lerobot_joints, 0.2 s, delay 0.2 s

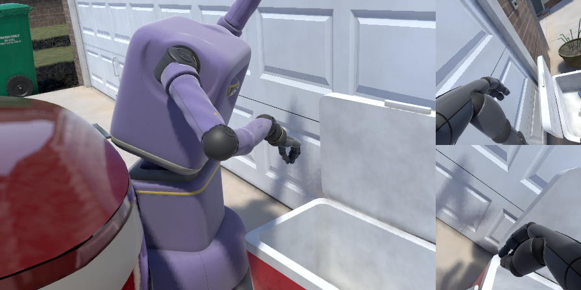R joints 72 46 -88 126 22 -49 53, 480 -76 547, -1 16 -99, 74 66 10, 0, tips 17 34 105, 26 43 106, 7 43 106. L joints 161 5 -77 66 94 -107 64, 544 2 1130, 0 0 -100, -100 0 0, 83, tips 17 11 104, 26 -92 107, 7 -92 107. Torso joints 67. Camera 667 -1490 1166, -28 89 -36, 96 26 -9
{"right_j1.pos": 72.4, "right_j2.pos": 46.1, "right_j3.pos": -88.4, "right_j4.pos": 125.6, "right_j5.pos": 22.5, "right_j6.pos": -48.6, "right_j7.pos": 53.5, "right_grip.pos": 0, "right_thumb_x.pos": 16.6, "right_thumb_y.pos": 34.5, "right_thumb_z.pos": 104.9, "right_index_x.pos": 26.3, "right_index_y.pos": 43.2, "right_index_z.pos": 106.2, "right_middle_x.pos": 7.2, "right_middle_y.pos": 43.2, "right_middle_z.pos": 106.2, "left_j1.pos": 161.0, "left_j2.pos": 4.7, "left_j3.pos": -76.6, "left_j4.pos": 66.3, "left_j5.pos": 94.3, "left_j6.pos": -107.4, "left_j7.pos": 63.6, "left_grip.pos": 100, "left_thumb_x.pos": 16.8, "left_thumb_y.pos": 10.8, "left_thumb_z.pos": 104.2, "left_index_x.pos": 26.3, "left_index_y.pos": -91.8, "left_index_z.pos": 106.6, "left_middle_x.pos": 7.2, "left_middle_y.pos": -91.8, "left_middle_z.pos": 106.6, "t1.pos": 66.8}

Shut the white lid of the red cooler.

{"right_j1.pos": 83.8, "right_j2.pos": 46.4, "right_j3.pos": -81.5, "right_j4.pos": 130.8, "right_j5.pos": 37.0, "right_j6.pos": -60.6, "right_j7.pos": 57.4, "right_grip.pos": 0, "right_thumb_x.pos": 15.7, "right_thumb_y.pos": 36.0, "right_thumb_z.pos": 103.7, "right_index_x.pos": 26.3, "right_index_y.pos": 41.8, "right_index_z.pos": 105.4, "right_middle_x.pos": 7.2, "right_middle_y.pos": 42.6, "right_middle_z.pos": 106.3, "left_j1.pos": 161.0, "left_j2.pos": 4.6, "left_j3.pos": -76.6, "left_j4.pos": 66.3, "left_j5.pos": 94.3, "left_j6.pos": -107.4, "left_j7.pos": 63.6, "left_grip.pos": 100, "left_thumb_x.pos": 16.8, "left_thumb_y.pos": 10.8, "left_thumb_z.pos": 104.2, "left_index_x.pos": 26.3, "left_index_y.pos": -91.8, "left_index_z.pos": 106.6, "left_middle_x.pos": 7.2, "left_middle_y.pos": -91.8, "left_middle_z.pos": 106.6, "t1.pos": 66.5}
